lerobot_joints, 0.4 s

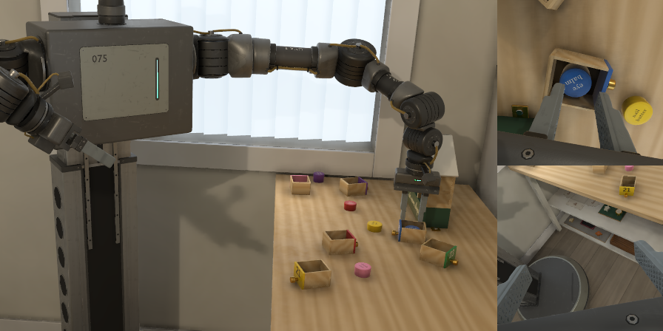R joints 74 59 -49 130 -65 32 -102, 392 -176 329, -11 78 -62, 99 12 -1, 110. L joints 93 64 -118 65 -67 11 -131, 477 640 65, -1 0 -100, -69 -72 0, 34. Torso joints 712. Base. Camera 1482 -546 693, -79 52 -32, 54 84 4
{"right_j1.pos": 74.0, "right_j2.pos": 59.2, "right_j3.pos": -48.9, "right_j4.pos": 129.7, "right_j5.pos": -65.2, "right_j6.pos": 31.9, "right_j7.pos": -101.7, "right_grip.pos": 100, "left_j1.pos": 92.7, "left_j2.pos": 64.2, "left_j3.pos": -117.9, "left_j4.pos": 65.4, "left_j5.pos": -67.3, "left_j6.pos": 11.5, "left_j7.pos": -130.5, "left_grip.pos": 31, "t1.pos": 712.2, "forward.pos": 0.0, "left.pos": 0.0, "turn_left.pos": 0.0}

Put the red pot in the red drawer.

{"right_j1.pos": 74.0, "right_j2.pos": 59.2, "right_j3.pos": -48.9, "right_j4.pos": 129.6, "right_j5.pos": -65.3, "right_j6.pos": 31.9, "right_j7.pos": -101.8, "right_grip.pos": 100, "left_j1.pos": 98.0, "left_j2.pos": 81.0, "left_j3.pos": -114.7, "left_j4.pos": 88.3, "left_j5.pos": -73.4, "left_j6.pos": 1.6, "left_j7.pos": -121.4, "left_grip.pos": 31, "t1.pos": 712.2, "forward.pos": 0.0, "left.pos": 0.0, "turn_left.pos": 0.0}
